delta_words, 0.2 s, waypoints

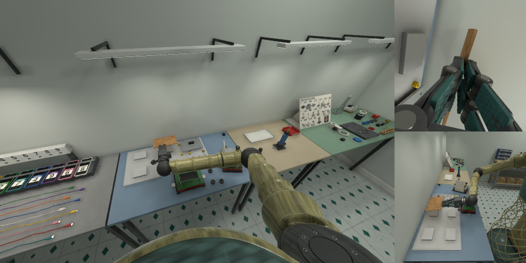R -249 687 657, -28 23 93, -7 -97 22, 4. Base. Camera 829, 0 64 77, 100 0 0

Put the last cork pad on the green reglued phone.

R right 20 up 15 near 29 tipaway 5 tipleft 2 close 4 B500500500
